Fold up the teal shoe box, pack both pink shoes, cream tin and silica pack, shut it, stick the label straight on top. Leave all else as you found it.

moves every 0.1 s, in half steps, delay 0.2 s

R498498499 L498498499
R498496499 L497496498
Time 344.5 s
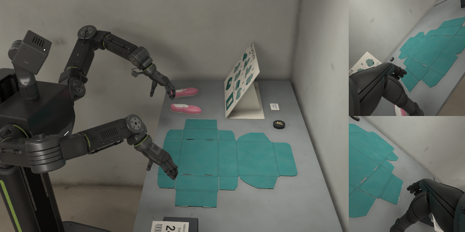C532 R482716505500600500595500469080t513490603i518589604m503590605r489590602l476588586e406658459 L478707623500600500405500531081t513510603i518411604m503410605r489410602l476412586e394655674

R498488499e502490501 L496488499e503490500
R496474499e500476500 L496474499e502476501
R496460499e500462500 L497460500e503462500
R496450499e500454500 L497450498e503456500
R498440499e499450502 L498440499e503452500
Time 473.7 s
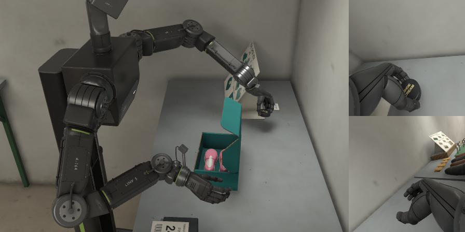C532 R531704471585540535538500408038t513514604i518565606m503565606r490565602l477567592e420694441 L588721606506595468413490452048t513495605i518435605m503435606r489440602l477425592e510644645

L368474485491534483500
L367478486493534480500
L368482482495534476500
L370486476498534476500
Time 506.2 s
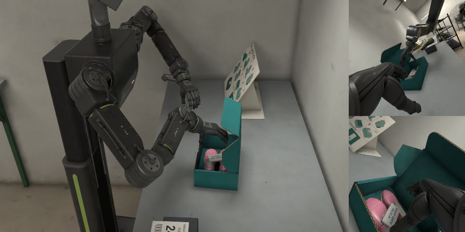C532 R529719551520598509596479520080t513489603i518586605m503586606r490584602l477583588e471686471 L506714609503589455457542580066t512500605i518422606m503422606r490421602l476420590e458641694

Rt500502501
R494496495502498501500t500509502i500499500m500498500r500496500l500497502 L501498498i500499500l500501500
R481486475506488509500t500510502i500497500m500496500r500494500l500495502e492472464 L518492496499496502500t500495501i500502500m500501500
R465474453508478519500i500497500m500496500e481446433 L539486492499492504500t500499500i500501500
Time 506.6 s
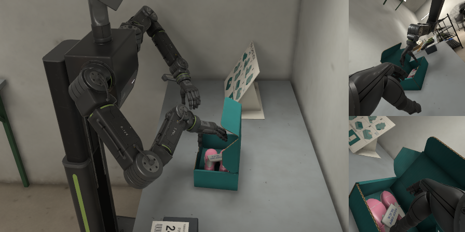C532 R528719551521597508595477520080t513489603i518586605m503587605r490587602l477584588e470686471 L506714609503589455456542580066t512500605i518422606m503422606r490421602l476420590e459641694

R456466439512470524500t499504500i500496500m500495500r500495500e467428414 L553484487498490506500t500495500i500502500
R451462432514468528500i500496500m500495500 L558482487498490506500t500490500i500504500m500503499
R451458432515468529500t500499500i500499500m500501500 L560482488497492508500t500502500i500499500m500499500l501501501
R451454432515468529500t500505500i500498500m500499500r500499500 L560484491498492509500
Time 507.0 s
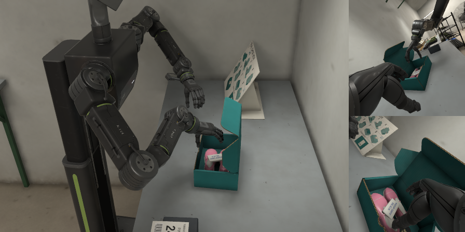C532 R523716545512598514594485530070t513499605i518582606m503582605r490581602l477579590e467679462 L512712608502589454453541578063t513498605i518423606m503422606r490421602l476421590e462642693

R451450429518470529500t500501500m500498500 L560486491496492512500
R453446426518472529500t500503500m500498500 L559488489495494514500l500499500
R456438423521476529500t500508501i500495501m500496500 L555490487493498515500
R460430421522480527500t500501500i500499500m500499500 L552494485491500516500
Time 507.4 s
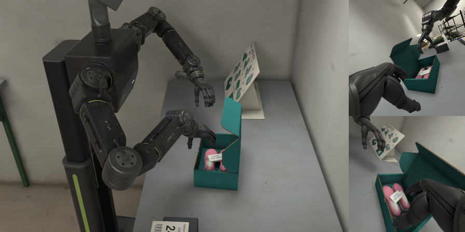C532 R514708534491597523588497547065t513502605i518579606m503580605r490579602l477579590e458664448 L523710606499588453447540575064t512499605i518422606m503422606r490421602l477422590e470642691

R468418417526484525500t500497500l500498501 L552494482488502516500
R476408416527490521500i500502499 L550494481486504515500
R492402416529500512500l500499501 L549490475484504511500
R508404418529510505500 L551488473484502505500
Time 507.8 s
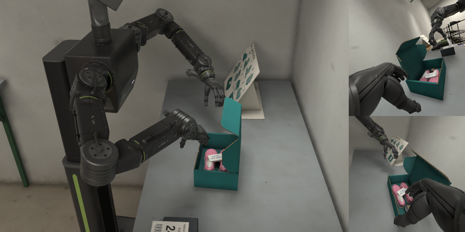C532 R506697520472590532581504558060t513504605i518577606m503578605r490579602l477579590e446652441 L533708603490585448442538572065t512499605i518422606m503421606r490421602l477421590e479644688

R527420425528516493500t500500499l500501500 L550486471483500499500
R546440437526522482500l500501499 L550484471485498496500
R562470452523522473500 L549482472485498493500
R571498464522522469500 L549480472486496492500
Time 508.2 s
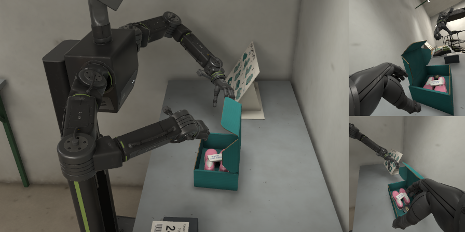C532 R507680506471582548583497556065t512500605i518578605m503578605r490579602l477578591e435646438 L542706598485578440442542570065t512499605i518422606m503421606r490421602l477421590e488647683

R577526476520518465500 L549480472484496491500
R582548482518514461500 L548478471484496491500
R585568487514510458500 L548478471486496489500
R587582491512506459500 L545480474487494490500
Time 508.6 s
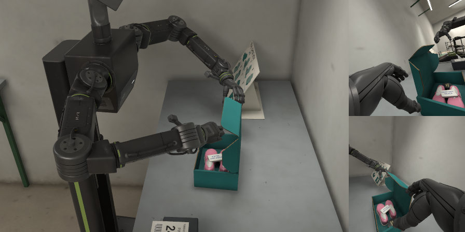C532 R520678499492578562587475543065t513501604i518578605m503578605r490579602l477576591e434647438 L551703593489573433443551565065t512499605i518422606m503421606r490421602l477421590e493650679

R585592495510504460500 L531484483490496493500
R577592498509502462500e549626558 L513492493
R550568501508502473500e532600550
R522536501e517558531 L497498500
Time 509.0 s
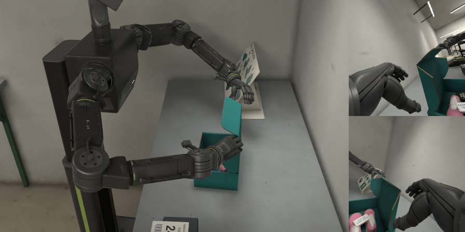C532 R536691497513572568579451537065t513501604i518578605m503578605r490579602l477576591e442661442 L560699588494568427445559559065t512499605i518422606m503421606r490421602l477421590e497654675

hold
hold
hold
R500500500
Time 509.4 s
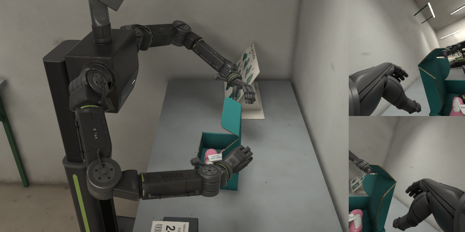C532 R543699498521567571573441535065t513501604i518578605m503578605r490579602l477576591e446674448 L560699588495568426445559559065t512499605i518422606m503421606r490421602l477421590e498654675

hold
hold
L498498499
hold
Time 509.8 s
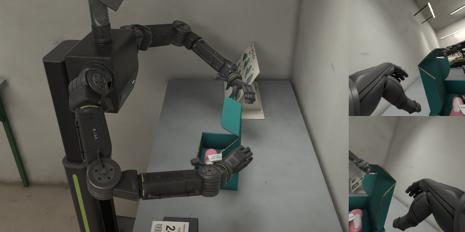C532 R543699498521567571573441535065t513501604i518578605m503578605r490579602l477576591e446674448 L560699588495568426445559559065t512499605i518422606m503421606r490421602l477421590e498654675

hold
R514498528 L503498470
R525498557 L505498441
R514498571 L488500433
R491500564498500499500 L470500444
R479498557500500500500 L460498454
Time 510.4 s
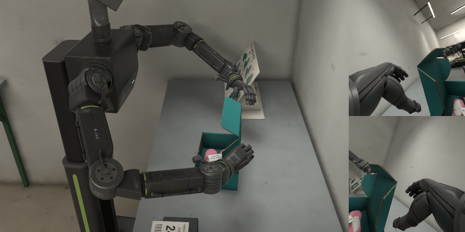C532 R546699502521567571573441535065t513501604i518578605m503578605r490579602l477576591e449675450 L561699583495568426445559559065t512499605i518422606m503421606r490421602l477421590e500655672

R477496553 L460498457
R483498552500500497500 L467500457500500497500
R485502549497500488500 L468504460499500489500
R471508541495500471500t502501501e475534513 L459510471495500471500
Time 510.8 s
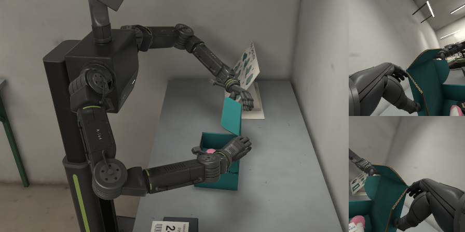C532 R544699513521568570573441535065t512500604i518578605m503578605r490579602l477576591e449676450 L556699574495568427445559559066t512500605i518422606m503421606r490421602l477421590e501657671

R456514532492500454500e450554522 L447514487491500456500t501489501i500505501m500503500r500505500l500503501
R450518522492500451500 L446518499491500450500t501479500i500510500m501505499
R453520515492500454500t501503501 L451520505490500454500t500487501i500506501m501503500
R460522510494500458500 L460522507492500458500t501490500i500505500m500503500r500503500l499502500
